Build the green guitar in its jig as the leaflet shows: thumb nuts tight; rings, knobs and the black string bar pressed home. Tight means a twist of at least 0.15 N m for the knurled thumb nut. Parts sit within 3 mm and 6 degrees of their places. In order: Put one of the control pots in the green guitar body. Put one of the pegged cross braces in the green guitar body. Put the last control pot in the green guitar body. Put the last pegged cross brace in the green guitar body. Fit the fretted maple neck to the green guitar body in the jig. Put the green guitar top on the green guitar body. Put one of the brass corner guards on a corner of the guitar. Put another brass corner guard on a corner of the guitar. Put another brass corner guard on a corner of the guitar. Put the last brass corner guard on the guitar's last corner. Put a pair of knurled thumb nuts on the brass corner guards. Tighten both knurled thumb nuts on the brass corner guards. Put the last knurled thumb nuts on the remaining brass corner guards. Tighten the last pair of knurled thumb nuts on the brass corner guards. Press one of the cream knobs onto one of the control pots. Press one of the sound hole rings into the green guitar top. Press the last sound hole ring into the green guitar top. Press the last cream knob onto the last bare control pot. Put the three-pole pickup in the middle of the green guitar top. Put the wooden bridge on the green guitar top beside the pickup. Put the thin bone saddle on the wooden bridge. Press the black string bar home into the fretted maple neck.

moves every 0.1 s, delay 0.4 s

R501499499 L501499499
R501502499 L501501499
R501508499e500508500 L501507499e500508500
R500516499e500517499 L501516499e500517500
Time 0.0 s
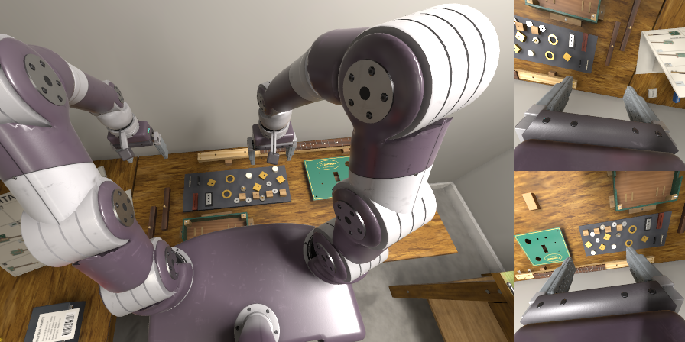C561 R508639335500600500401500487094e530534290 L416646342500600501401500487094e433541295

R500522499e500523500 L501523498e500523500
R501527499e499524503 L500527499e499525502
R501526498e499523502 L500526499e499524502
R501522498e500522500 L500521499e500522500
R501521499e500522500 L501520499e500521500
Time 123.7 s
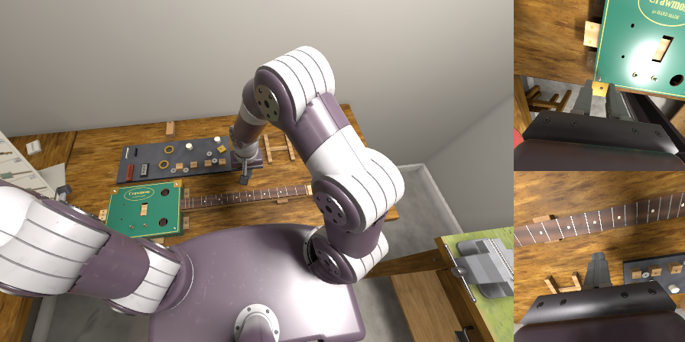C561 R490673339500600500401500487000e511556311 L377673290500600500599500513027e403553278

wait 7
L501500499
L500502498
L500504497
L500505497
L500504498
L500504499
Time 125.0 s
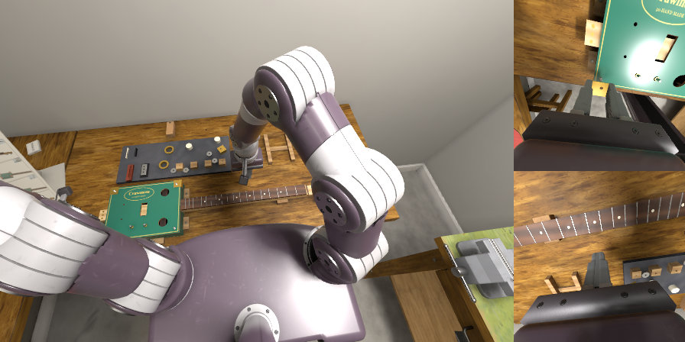C561 R490673339500600500401500487000e511556311 L376675290500600500599500513027e402554278

L501505499
L502505499
L501505499
L501505499
L501504499
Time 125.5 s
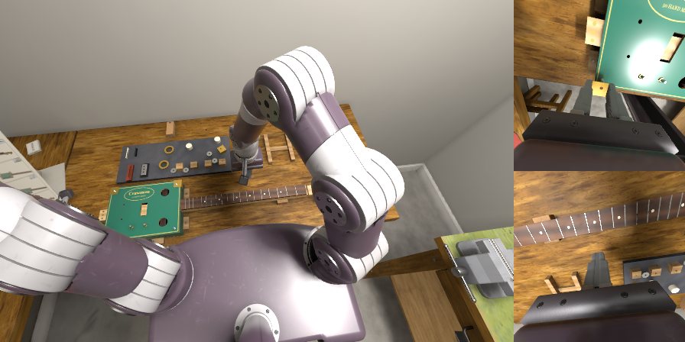C561 R490673339500600500401500487000e511556311 L376677289500600500599500513027e400556278

L501504499
L502503500
L503501501
L503500501
L502500501
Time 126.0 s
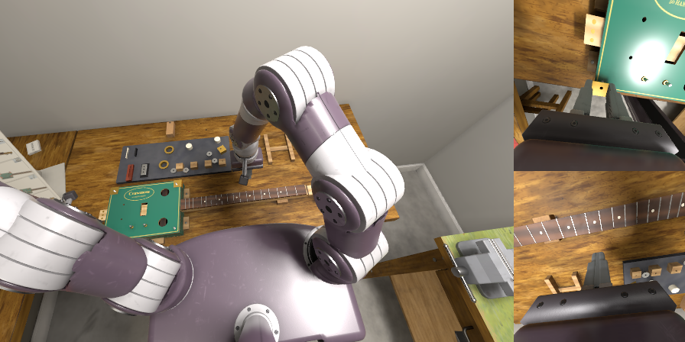C561 R490673339500600500401500487000e511556311 L376681289500600500599500513027e398558279

L501501500
L501503499
L501505499
L501505499
hold
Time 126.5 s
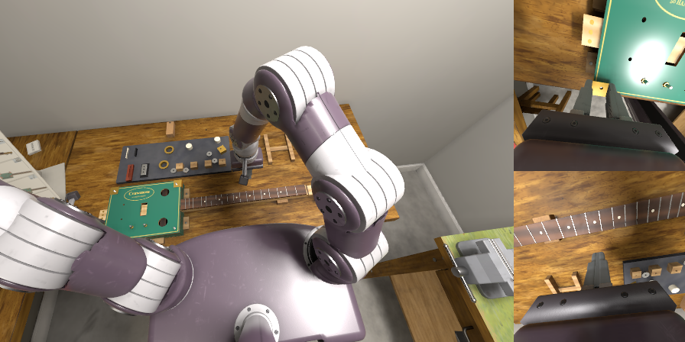C561 R490673339500600500401500487000e511556311 L376682290500600500599500513027e397559280

hold
L501500499500501500511
hold
hold
hold
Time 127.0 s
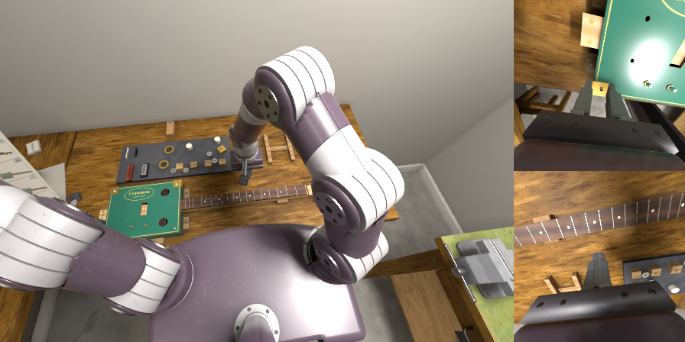C561 R490673339500600500401500487000e511556311 L376684290500600500599500513027e396561280

hold
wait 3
L501489500
L502479500
R503499500 L504476504500505500500
R508499501 L508482508500511500500
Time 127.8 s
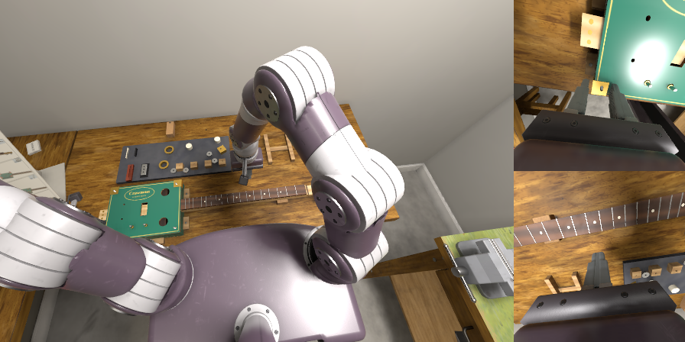C561 R490673339500600500401500487000e511556311 L376684290500600500599500512038e396561280

R519499504 L514489516500521500500
R532499507 L519495524500529500500
R547499512 L524499529500536500500
R559499515e518498505 L526499532500540500506e512499524
R566499516 L527499533501542499500
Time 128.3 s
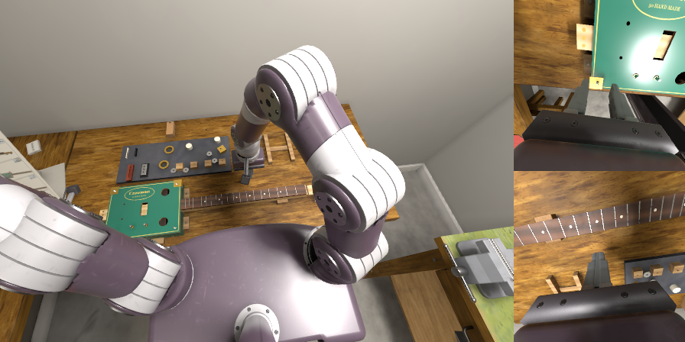C561 R492673340500600500401500487000e511555312 L378676292500600500600500501038e401555280

R569500516 L528499533501542499500
R567500516 L528500532501541499500
R565500515 L529499533501542499500
R559499514 L529499533501543499500
R550499512 L528500532501542499500
